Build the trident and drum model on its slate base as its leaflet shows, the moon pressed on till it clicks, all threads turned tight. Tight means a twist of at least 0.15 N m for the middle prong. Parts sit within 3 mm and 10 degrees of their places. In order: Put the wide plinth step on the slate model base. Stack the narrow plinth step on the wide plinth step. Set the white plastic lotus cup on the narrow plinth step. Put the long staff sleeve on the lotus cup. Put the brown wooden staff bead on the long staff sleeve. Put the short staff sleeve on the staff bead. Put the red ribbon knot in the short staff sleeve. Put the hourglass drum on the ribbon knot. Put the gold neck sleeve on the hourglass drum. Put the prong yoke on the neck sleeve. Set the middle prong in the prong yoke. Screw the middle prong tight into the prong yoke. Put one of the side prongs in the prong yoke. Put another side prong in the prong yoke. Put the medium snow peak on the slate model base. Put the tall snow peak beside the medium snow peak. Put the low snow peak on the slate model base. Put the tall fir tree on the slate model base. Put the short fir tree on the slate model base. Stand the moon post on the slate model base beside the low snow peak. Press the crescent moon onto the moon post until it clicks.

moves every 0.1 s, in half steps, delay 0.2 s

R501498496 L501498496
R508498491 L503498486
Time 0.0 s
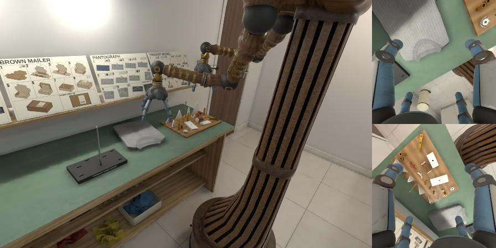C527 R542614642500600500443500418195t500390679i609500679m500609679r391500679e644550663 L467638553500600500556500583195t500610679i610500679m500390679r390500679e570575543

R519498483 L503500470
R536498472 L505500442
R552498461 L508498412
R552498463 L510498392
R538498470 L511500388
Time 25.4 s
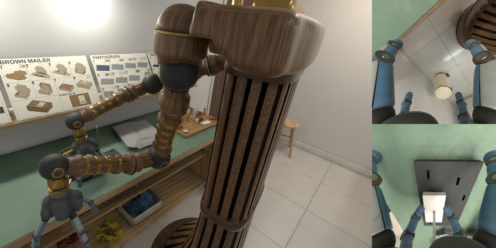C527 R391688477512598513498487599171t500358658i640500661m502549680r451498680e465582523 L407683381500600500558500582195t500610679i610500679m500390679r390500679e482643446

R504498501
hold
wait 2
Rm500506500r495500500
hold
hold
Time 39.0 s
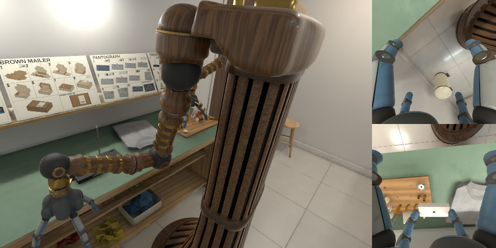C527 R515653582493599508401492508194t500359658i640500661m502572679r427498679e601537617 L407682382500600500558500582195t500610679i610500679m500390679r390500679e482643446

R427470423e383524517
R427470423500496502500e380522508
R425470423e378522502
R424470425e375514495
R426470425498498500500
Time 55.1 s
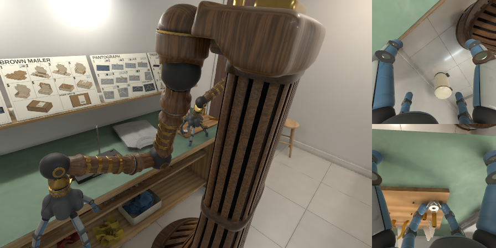C527 R525692596480596519402481493162t500358658i640500661m500540680r459500680e613557610 L407682382500600500558500582195t500610679i610500679m500390679r390500679e482643445

Rm498493498r505502499
Rm496493498r506503499
Rm495492497r507504498
R501494496r508505497e505504497
R501488496e514504492
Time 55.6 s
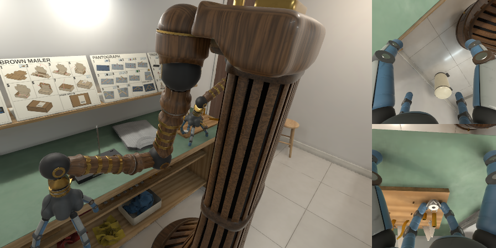C527 R525692596480596519402481493158t500358658i640500661m501536680r462499681e613557610 L407682382500600500558500582195t500610679i610500679m500390679r390500679e482643445

R498480498e518502491
R498476498e518500491
R500480498
R500488498
R500494498
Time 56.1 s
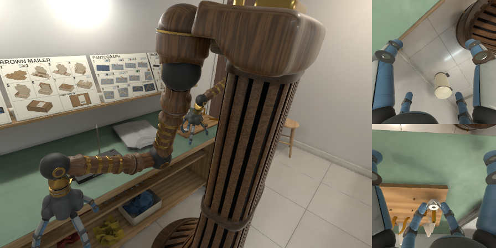C527 R524688596480596519402481493158t500358658i640500661m501536680r462499680e617558608 L407682382500600500558500582195t500610679i610500679m500390679r390500679e483643445

hold
hold
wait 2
R493484493
R485468483500498500500
R469452468500496500500
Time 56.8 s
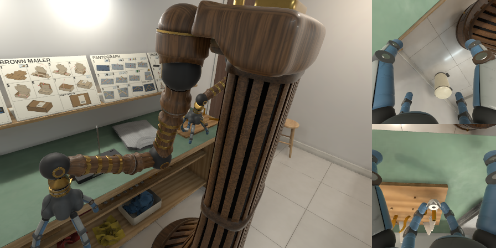C527 R524687596480596519402481493158t500358658i640500661m501536680r462499680e618557608 L407682382500600500558500582195t500610679i610500679m500390679r390500679e483643445

R455440455500496500500
R443436445500496500500
R436442437500494500500
R431448434500494500500e424512529
R429452432500494500500e411516528
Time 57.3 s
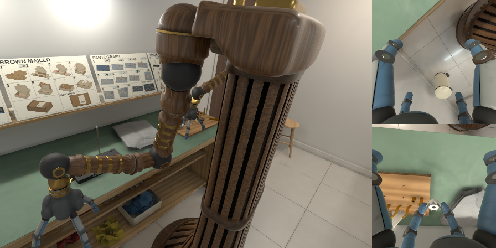C527 R513673585479596518402481490158t500358658i640500661m501536680r462499680e611554612 L407682382500600500558500582195t500610679i610500679m500390679r390500679e483643445

R429454432502494500500e406524523
R429454432502494500500e403524521
R428456430500494500500e394526515
R428460430500494500500e388526510
R428460430500494500500e383520505
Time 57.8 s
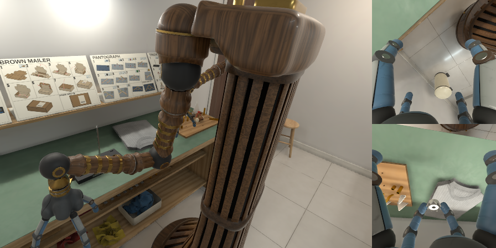C527 R494660567478596517403481485158t500358658i640500661m501536680r462499680e588559618 L407682382500600500558500582195t500610679i610500679m500390679r390500679e483643445

R428460430500494502500e383518497
R428460430502494502500
R428460430502494500500
R428462430500494500500
R428462430500492502500e387502473
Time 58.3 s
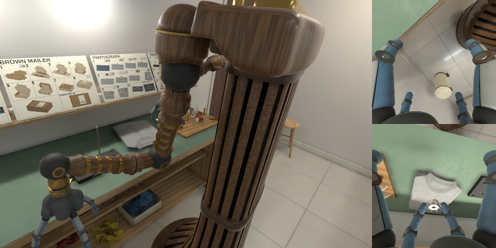C527 R476650550477596516404481480158t500358658i640500661m501536680r462499680e556565618 L407682382500600500558500582195t500610679i610500679m500390679r390500679e483643445

R428462430500494502500e388496469
R428462430500494502500e391496462
R428462430500494502500e396496456
R427462432500494502500e403492454
R427464432500494502500e406490448
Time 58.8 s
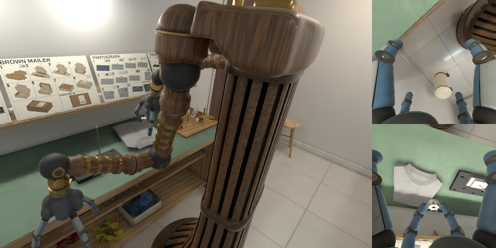C527 R454639529477596515405481474158t500358658i640500661m501536680r462499680e524566610 L407682381500600500558500582195t500610679i610500679m500390679r390500679e483643445

R428466430502492502500e410488447
R430466430502492502500e415486444
R430466430500494502500e421486441
R428468430500494502500e426482440
R427472432500494502500e430482436
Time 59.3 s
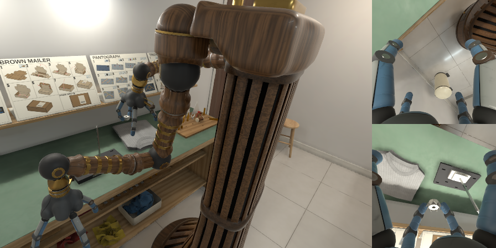C527 R433629510476596514407481468158t500358658i640500661m501536680r462499680e498562595 L407682381500600500558500582195t500610679i610500679m500390679r390500679e483643446

R429476432500494502500e437486435
R431482434e443486437
R440488442500496502500
R450496452
R464500465499498504500
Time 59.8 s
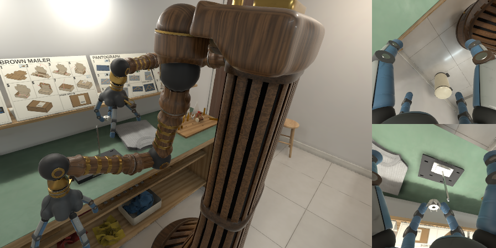C527 R413623491475596513408482464158t500358658i640500661m501536680r462499680e478557576 L407683381500600500558500582195t500610679i610500679m500390679r390500679e483643446

R478502478
R490500490
R498500498
R502500498
hold
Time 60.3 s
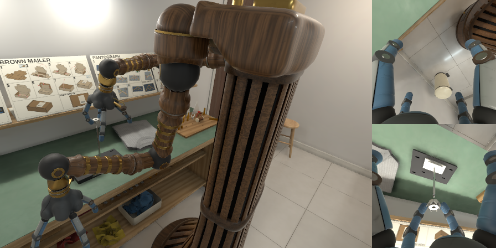C527 R405624484475596513409481463158t500358658i640500661m501536680r462499680e472557567 L407683381500600500558500582195t500610679i610500679m500390679r390500679e483643446

hold
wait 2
R504498503
R506498503
R506498503
hold
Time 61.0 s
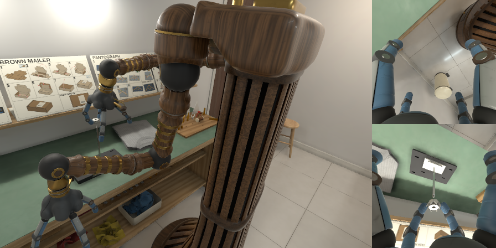C527 R405624484474596513409480463158t500358658i640500661m501536680r462499680e472557567 L407683381500600500558500582195t500610679i610500679m500390679r390500679e483643446

R504498501
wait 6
R504502501
R504506501
R504510501
R502514500e502502502
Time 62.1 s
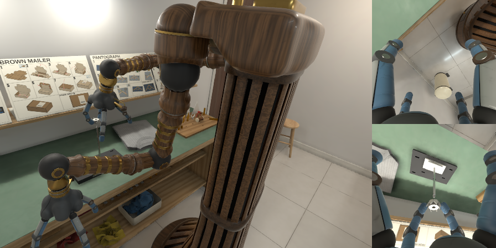C527 R405624484474596513409480463158t500358658i640500661m501536680r462499680e472558567 L407683381500600500558500582195t500610679i610500679m500390679r390500679e483643446

R502518500500498502500
R502520498
R504522499
R504522501
R504520503
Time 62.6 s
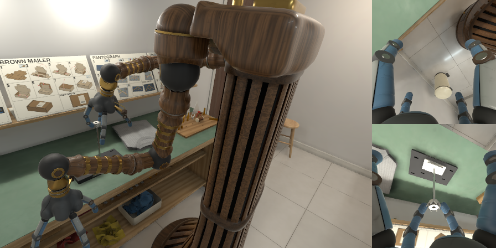C527 R405628484473596512410480462158t500358658i640500661m501536680r462499680e473559567 L407683381500600500558500582195t500610679i610500679m500390679r390500679e483643446

R504518501
R504514501
R502508500
R502502500
hold
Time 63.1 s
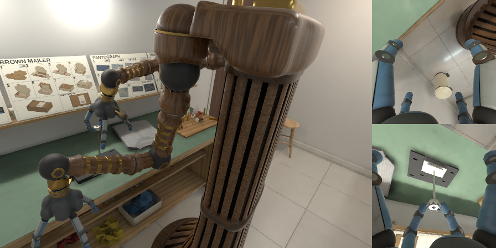C527 R405634484473596512410480462158t500358658i640500661m501536680r462499680e473563567 L407682381500600500558500582195t500610679i610500679m500390679r390500679e483643446

hold
R504502501502500502500
R504508501503500507500
R504524499
R504542501e503516496
R502562500
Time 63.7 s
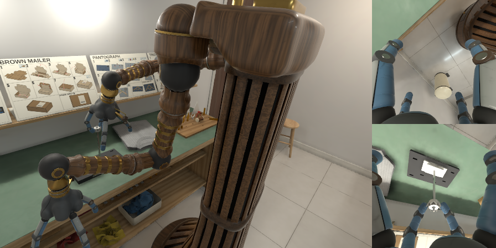C527 R405636484472595513410479462158t500358658i640500661m502536680r462499680e473564567 L407683381500600500558500582195t500610679i610500679m500390679r390500679e483643446

R502578500
R504586501e510544490
R504584501e510540490
R504582501e510542488
R504584501e511544486
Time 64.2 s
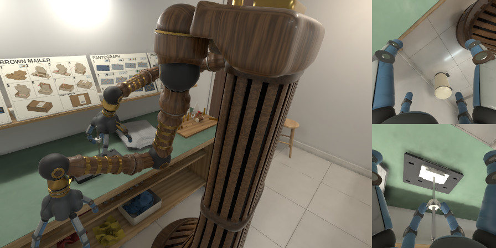C527 R405652484471595514410478462158t500358658i640500661m502536680r462499680e475572564 L407683381500600500558500582195t500610679i610500679m500390679r390500679e483643446

R502580500e509540485
R504574501e509538485
R504558501e508530487
R502542500e506520489
R502524498
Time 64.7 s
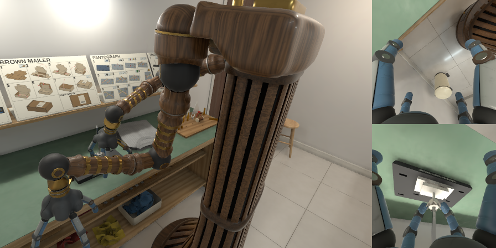C527 R405677484471595514410478462158t500358658i640500661m502536680r463499680e478583560 L407683381500600500558500582195t500610679i610500679m500390679r390500679e483643445

R504510501
hold
hold
hold
hold
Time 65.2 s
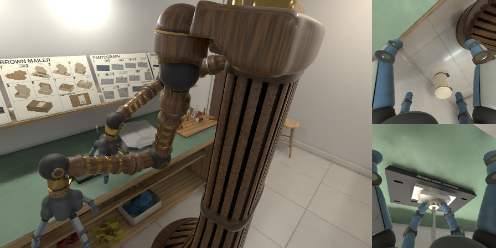C527 R405683484471595514410478462158t500358658i640500661m502536680r463499680e479586559 L407683381500600500558500582195t500610679i610500679m500390679r390500679e483643446

hold
Rm500503500r497500500
hold
Rm500503500r497500500
Rm500503499r497500499
Rm500503500r496500500
Rm500504500r495500500
Rm499504500r496501500
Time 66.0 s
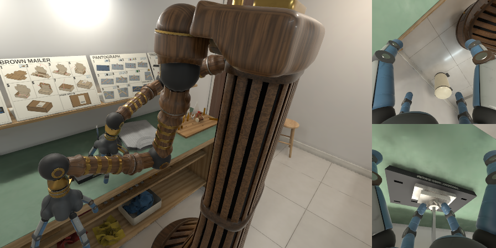C527 R405683484471595514410478462161t500358658i640500661m502539679r459499680e479586559 L407683381500600500558500582195t500610679i610500679m500390679r390500679e483643446

hold
Rm498504499r498501499
Rm499504500
hold
hold
R506494499
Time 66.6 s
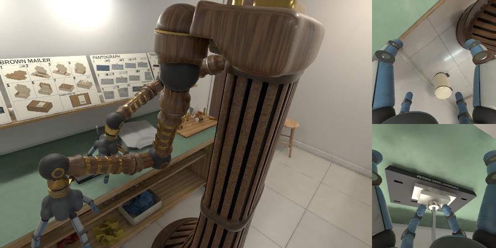C527 R405683484471595514410478462167t500358658i640500661m500545679r454500679e479586559 L407683381500600500558500582195t500610679i610500679m500390679r390500679e483643446

R513490496
R526480491
R539472485
R549466478e501492508
R551464479e499490508
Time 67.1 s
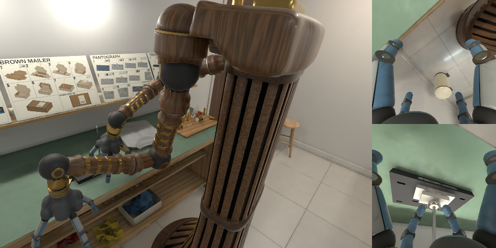C527 R409680482471595513410477462169t500358658i640500661m500547679r453500679e479586560 L407683381500600500558500582195t500610679i610500679m500390679r390500679e483643446

R540472483e499494504
R527482489e498498500
R515492495
hold
hold
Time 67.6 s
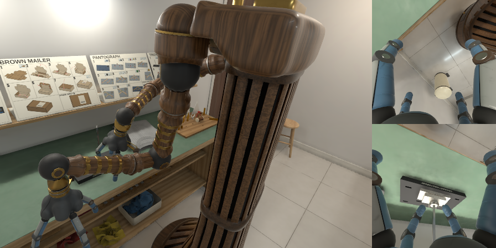C527 R419674478470595513410477462169t500358658i640500661m500547679r453500679e479584562 L407682381500600500558500582195t500610679i610500679m500390679r390500679e483643446

R502498500
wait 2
Rt500504504i498500501m500497501r503500501
Rt500510508i493500505
Rt500510508i493500505m500497501r503500501
Rt500510507i493500505m500497501r503500501
Rt500511507i493500505m500497501r503500501
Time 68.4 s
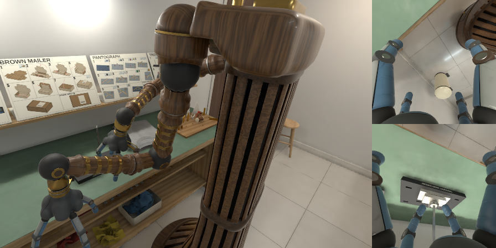C527 R419673478471595514410478462163t500363662i638500662m500545680r455500680e479585562 L407682381500600500558500582195t500610679i610500679m500390679r390500679e483643445

Rt500511507i493500505m500497501r503500501
Rt500511506i492500505m500497501r503500501
Rt500511505i492500504m500497500r503500500
Rt500512505i492500504m500496500r503500501
Rt500512505i492500504m500496500r504500501
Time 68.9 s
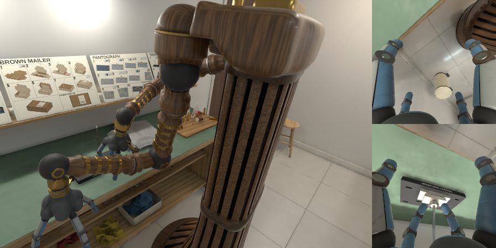C527 R419673478471595514410478462143t500379673i628500670m500542681r458500681e479585562 L407683381500600500558500582195t500610679i610500679m500390679r390500679e483643445

Rt500513504i492500504m500496500r504500500
Rt500514504i492500504m500495500r506500499
R506498503t500528505i485500506m500490498r511500497
R514498515t500528503i485500505m500489497r511500497
R524498533t500528502i485500505
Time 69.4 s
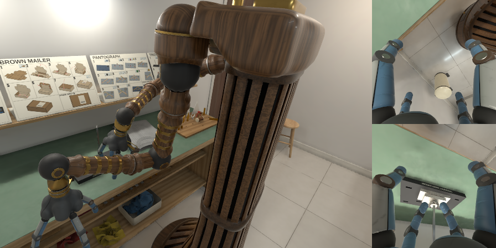C527 R419673478471595514410478462115t500401681i615500676m500536682r464500682e479585562 L407683381500600500558500582195t500610679i610500679m500390679r390500679e483643445

R542496559t500527499i485500504e536494558
R556494580498502498500t500523499i485500504e551488577
R563494591t500521498i484500503e564488585
R564492593499500496500t500519497i484500502e570484586
R566492594499500496500t500518496i484500501e574478583
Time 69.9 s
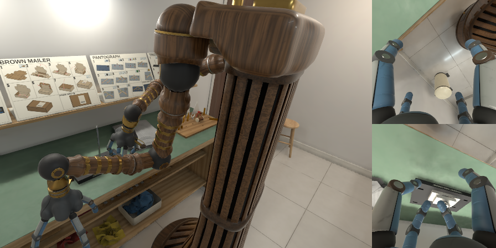C527 R427673490471595513410478462060t500446684i592500684m500525679r475500679e487583574 L407683381500600500558500582195t500610679i610500679m500390679r390500679e483643446

R566492594499502496500t500517496i484500501e579474580
R566492596499502496500i484500500e584470576
R566492596499502494500i485500499e586466573
R564490593499502494500i485500499e589462567
R564490593499502496500i485500498e592458562
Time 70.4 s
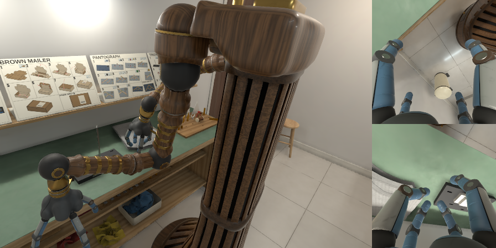C527 R444671515473596511409479463032t500474679i567500686m500525679r475500679e508578597 L407683381500600500558500582195t500610679i610500679m500390679r390500679e483643445

R564490593499502496500i485500497e597456557
R564490593499502496500i486500497e598452551
R564490593497502495500i488500498e598446542
R566492594497502493500i490500498e601444537
R564490593i490500498e598442528
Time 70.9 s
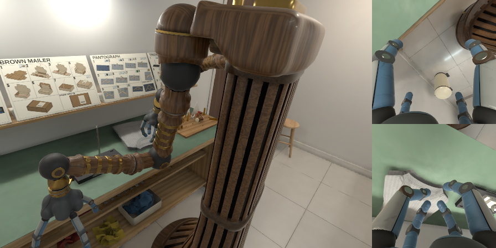C527 R462668541477597510408482465030t500475679i544500683m500525679r475500679e535566614 L407682381500600500558500582195t500610679i610500679m500390679r390500679e483643445

R564490593499502496500i490500498e596440522
R565490591499502496500i490500498e591440515
R565490591499502496500e586434510
R562490593497502495500e583436503
R562490593497502493500e577436500
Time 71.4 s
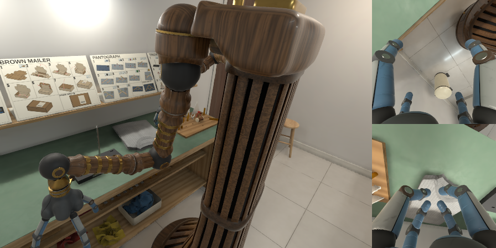C527 R479666567481598509407485467030t500475679i529500680m500525679r475500679e563550622 L407682382500600500558500582195t500610679i610500679m500390679r390500679e483643445

R565490591e568436494
R565488591499502496500
R562488593499502496500
R563490591499502496500
R563490591499502496500e562476483
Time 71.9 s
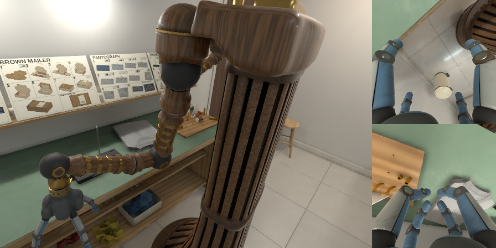C527 R496664593485599507406488468030t500475679i525500679m500525679r475500679e584532621 L407682382500600500558500582195t500610679i610500679m500390679r390500679e483643445

R563488591499500496500e562488481
R565490591499500496500e550482483
R565490591499502496500e559500480
R563490591499502496500e554508482
R563490591499502496500
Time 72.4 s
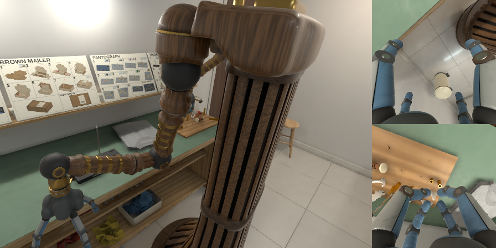C527 R514662619489599505405491469030t500475679i525500679m500525679r475500679e601524616 L407682382500600500558500582195t500610679i610500679m500390679r390500679e483643445

R562490593499502496500
R563492591499502496500
R565492591499502496500e513506494
R563494591501502496500e511512496
R565494591501502496500e509516498
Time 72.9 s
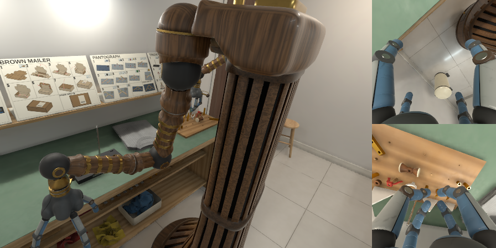C527 R531660645493600503404494471030t500475679i525500679m500525679r475500679e613525612 L407682382500600500558500582195t500610679i610500679m500390679r390500679e483643445

R565496591499502496500e504526501
R565500591499500494500e495534505
R563508589501500494500e488538508
R559516586501502496500e479544512
R554524581501502496500e473550513 Le500498502
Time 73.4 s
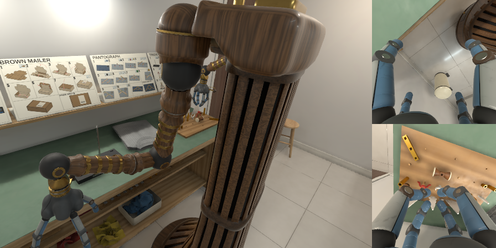C527 R548659671496600500404497472030t500475679i525500679m500525679r475500679e615531611 L407682382500600500558500582195t500610679i610500679m500390679r390500679e482643445

R547534566501502496500e469552513
R536542549
R521538530503500496500
R512528514
R504516503
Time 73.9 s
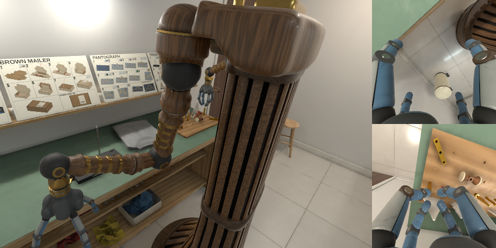C527 R562667691499600499404498474030t500475679i525500679m500525679r475500679e609544614 L407682382500600500558500582195t500610679i610500679m500390679r390500679e482643445

R502506498
hold
hold
hold
hold
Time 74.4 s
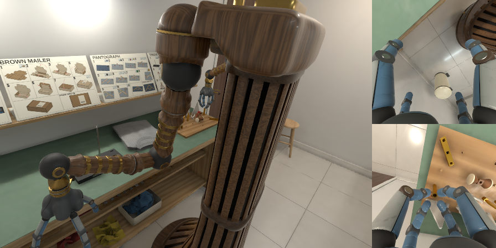C527 R564672693500600500404500473030t500475679i525500679m500525679r475500679e607548614 L407682382500600500558500582195t500610679i610500679m500390679r390500679e482643445

hold
R497496495
hold
R499496496
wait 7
R501506496
R501516496
